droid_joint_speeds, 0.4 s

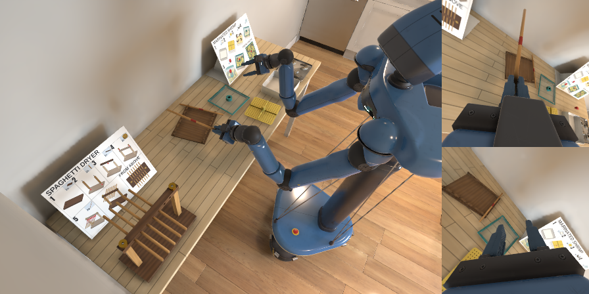R joints 6 34 131 0 -110 126, 611 -269 318, 81 -8 -57, 40 -63 66, 44. L joints -1 31 118 23 -96 15, 657 123 267, 73 -39 -56, -18 -90 40, 9. Torso joints 615. Base. Camera 468 904 1234, 12 -58 -81, -97 -25 4

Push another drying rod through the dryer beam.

[0.00, 0.00, 0.00, 0.00, 0.00, 0.00, 0.53, 0.46, -0.01, 0.45, 0.30, -0.33, -0.34, 1.00, 0.000, 0.000, 0.000, 0.000]
